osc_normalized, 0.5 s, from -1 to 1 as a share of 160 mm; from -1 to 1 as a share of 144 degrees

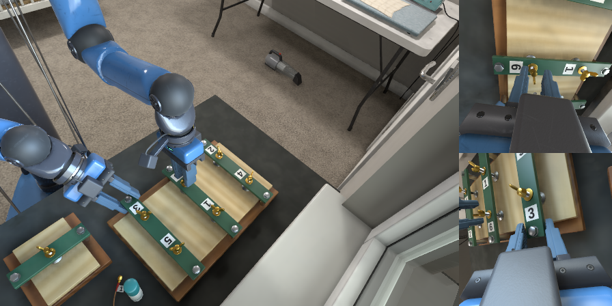R 503 124 912, 53 50 -68, 14 -85 -51, 33. L 541 253 949, 19 1 -98, 97 12 19, 24. Base. Camera 823 53 1521, -39 46 -80, 62 77 14

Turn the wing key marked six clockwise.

[0.000, 0.000, 0.000, 0.000, 0.000, 0.000, 0.50, 0.000, 0.000, 0.000, 0.077, 0.005, -0.405, 0.99, 0.000, 0.000, 0.000]
